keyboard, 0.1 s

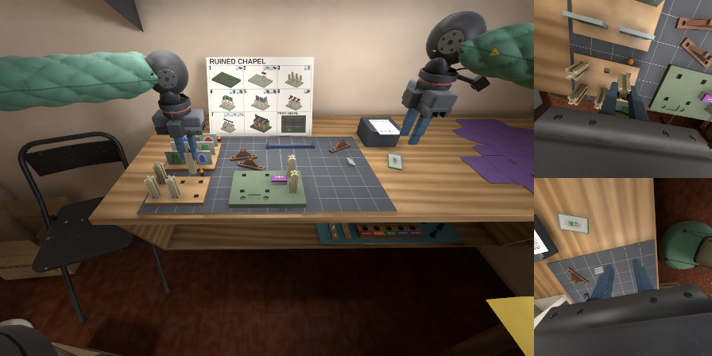R 361 280 495, 1 100 0, 1 0 -100, 34. L -214 343 503, 0 100 1, 100 0 1, 19. Camera 463, 0 65 76, 100 0 0

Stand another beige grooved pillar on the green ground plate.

R> w1 L> d22 w3 x19
